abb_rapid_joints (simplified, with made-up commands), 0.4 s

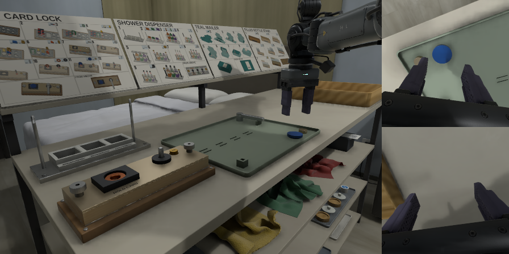R joints 76 60 -99 102 -71 -11 131, 428 -346 221, 0 0 -100, 0 100 0, 94. L joints -10 11 -45 106 18 -92 -3, 273 53 92, 0 1 -100, 50 87 1, 58. Torso joints 615. Base. Camera -42 778 271, 70 -65 -29, -69 -73 -3
T_ROB_R: MoveAbsJ [75.6,59.9,-98.6,102.5,-70.8,-11.5,131.2], v10, fine, tool0;
T_ROB_R: g_MoveTo 94.0;
T_ROB_L: MoveAbsJ [-9.7,11.3,-44.9,106.4,18.5,-92.0,-2.6], v10, fine, tool0;
T_ROB_L: g_MoveTo 58.4;
Set_torso [614.6];
Set_base [0.0,0.0,0.0];

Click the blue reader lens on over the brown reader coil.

T_ROB_R: MoveAbsJ [75.7,60.0,-98.6,102.5,-70.8,-11.4,131.2], v10, fine, tool0;
T_ROB_L: MoveAbsJ [-10.6,8.0,-42.9,97.6,17.2,-84.3,-3.8], v150, fine, tool0;
Set_base [-0.1,0.0,0.0];
